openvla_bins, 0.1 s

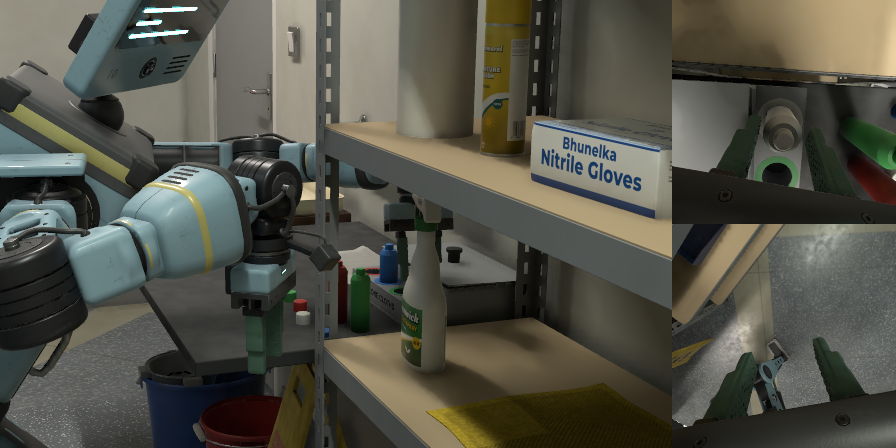R -86 159 1286, 0 98 22, -25 21 -95, 55. L 143 84 1804, 3 100 -1, -98 3 -19, 44. Base. Camera 576, 1 -98 -22

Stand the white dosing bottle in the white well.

128 128 128 128 128 128 127 128 121 126 128 128 129 111 128 128 128
